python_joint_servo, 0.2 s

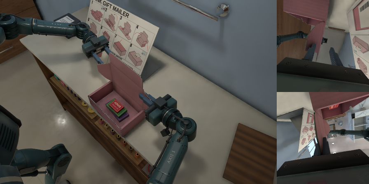R joints 61 40 -61 68 -35 70 -86, 552 -115 158, -3 98 -18, -100 -3 -1, 3. L joints 82 46 -98 72 -5 61 -101, 547 118 157, 1 -98 -18, 100 1 0, 46. Torso joints 354. Base. Camera 271 -449 771, 36 47 -80, 79 -62 0
right.servo_j([1.073, 0.697, -1.058, 1.179, -0.606, 1.230, -1.502])
right.gripper.move(0.003)
left.servo_j([1.423, 0.795, -1.705, 1.256, -0.093, 1.063, -1.768])
left.gripper.move(0.046)
torso.move(0.354)
base.move(0.000, 0.000, 0.000)

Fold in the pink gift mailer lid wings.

right.servo_j([1.070, 0.702, -1.059, 1.195, -0.609, 1.206, -1.494])
right.gripper.move(0.000)
left.servo_j([1.420, 0.781, -1.701, 1.292, -0.098, 1.015, -1.760])
left.gripper.move(0.052)
